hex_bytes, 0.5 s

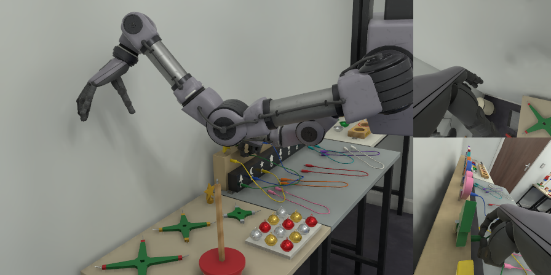R 125 692 1678, -10 98 18, 90 2 43, 0, tips 13 39 108, 21 53 111, 5 45 63, -12 43 56, -28 40 51. L -270 309 1096, 2 99 -10, 98 -1 19, 96, tips 15 12 123, 26 -105 124, 5 -106 125, -16 -106 122, -40 -102 103. Base. Camera 806, -2 34 94, 100 6 0

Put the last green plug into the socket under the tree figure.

7468677AF800800800EEC7F17298388199058498007E98868007DA8768017E38558008008008008008000008008008008008008008008008008008008008008008007FC8017FE
